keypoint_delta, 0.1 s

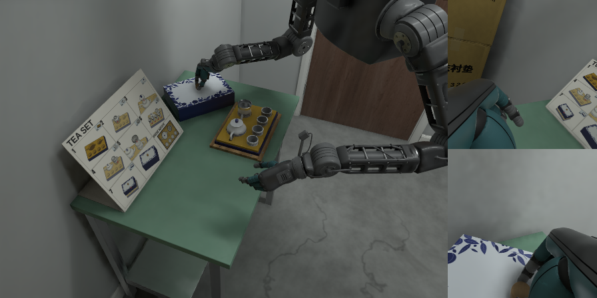R -113 881 1235, -34 93 -13, -36 1 93, 8, tips 15 30 124, 16 63 125, 6 44 67, -10 41 59. L 74 795 672, -62 55 56, 67 0 74, 35, tips 15 -12 124, 15 -81 125, 6 -43 74, -10 -40 66. Base. Camera 970, 0 72 70, 100 0 0

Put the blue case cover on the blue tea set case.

R500488501499500506503500490t504530488i505472487m500500498r500501498 L500500500503500503497500497t500500500m500499499r500500499 B500500500
